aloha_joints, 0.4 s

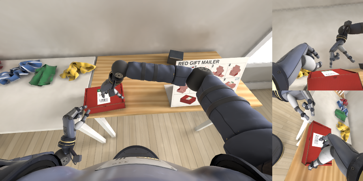R joints 72 7 -86 92 70 -65 4, 430 135 927, -2 -17 -99, 15 97 -17, 72, tips 15 -12 123, 15 106 124, 7 43 74, -10 40 66, -21 39 60. L joints -13 70 -61 119 69 81 -15, 340 251 951, 87 -46 -19, -34 -27 -90, 5, tips 15 -32 124, 15 -61 125, 6 -44 74, -10 -40 66, -21 -39 59. Torso joints 729. Base. Head 0 55. Camera 122 1 1430, 57 0 -82, 0 -100 0
[-0.230, 1.230, -1.064, 2.071, 1.201, 1.418, -0.254, 0.06, 0.015, -0.032, 0.124, 0.015, -0.061, 0.125, 0.006, -0.044, 0.074, -0.010, -0.040, 0.066, -0.021, -0.039, 0.059, 1.257, 0.116, -1.497, 1.610, 1.227, -1.143, 0.065, 0.75, 0.015, -0.012, 0.123, 0.015, 0.106, 0.124, 0.007, 0.043, 0.074, -0.010, 0.040, 0.066, -0.021, 0.039, 0.060, 0.729, 0.000, 0.000, 0.000, 0.000, 0.959]

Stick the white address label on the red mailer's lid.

[-0.230, 1.229, -1.064, 2.070, 1.201, 1.418, -0.255, 0.06, 0.015, -0.032, 0.124, 0.016, -0.060, 0.125, 0.006, -0.044, 0.073, -0.010, -0.040, 0.065, -0.021, -0.039, 0.059, 1.291, 0.284, -1.430, 1.680, 1.332, -1.184, -0.054, 0.74, 0.015, -0.012, 0.123, 0.015, 0.105, 0.124, 0.006, 0.044, 0.074, -0.010, 0.040, 0.066, -0.021, 0.039, 0.060, 0.729, 0.000, 0.000, 0.000, -0.001, 0.959]
